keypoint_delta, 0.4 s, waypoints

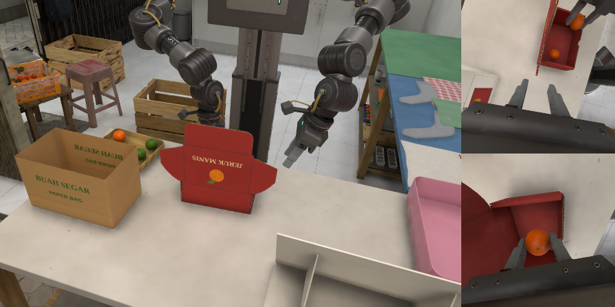R -19 642 901, 10 98 -15, 11 14 98, 45. L 185 534 762, -36 93 9, 21 -2 98, 40. Base. Camera 1533, 3 57 82, 100 -6 0

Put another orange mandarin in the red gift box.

R529569474497500501507499490 L500500500 B500500500
